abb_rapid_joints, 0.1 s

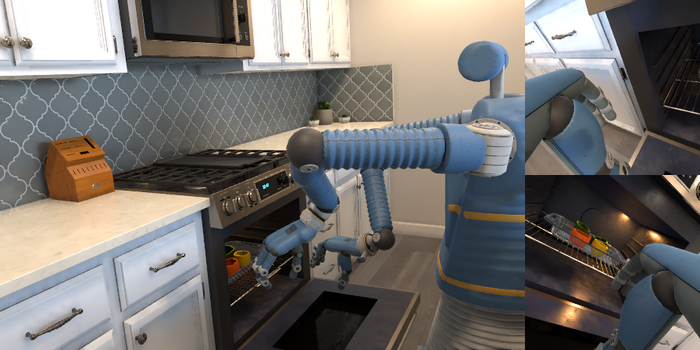R joints 86 -4 36 103 -152 -92 153, 616 -36 497, 41 -11 -91, 88 -23 42, 121, tips 26 2 198, 37 148 199, 7 148 199, -22 148 194. L joints 99 37 51 116 -136 -82 147, 661 288 623, 19 -5 -98, -64 -77 -9, 85, tips 26 -19 198, 37 -131 200, 7 -130 199, -22 -131 194. Torso joints 82. Camera -84 1539 1284, 52 -83 -20, -85 -51 -7
T_ROB_R: MoveAbsJ [86.2,-3.9,36.2,102.7,-151.9,-91.9,152.7], vmax, fine, tool0;
T_ROB_R: g_MoveTo 120.7;
T_ROB_R: Set_thumb [26.4,1.7,197.7];
T_ROB_R: Set_index [36.8,148.5,199.3];
T_ROB_R: Set_middle [6.8,148.1,199.3];
T_ROB_R: Set_ring [-21.9,148.1,193.9];
T_ROB_L: MoveAbsJ [99.5,36.8,50.6,115.8,-136.4,-81.9,146.6], vmax, fine, tool0;
T_ROB_L: g_MoveTo 85.1;
T_ROB_L: Set_thumb [26.5,-19.3,198.2];
T_ROB_L: Set_index [37.0,-130.6,199.6];
T_ROB_L: Set_middle [7.3,-130.0,199.4];
T_ROB_L: Set_ring [-21.7,-130.8,193.8];
Set_torso [82.0];

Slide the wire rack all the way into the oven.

Stop;
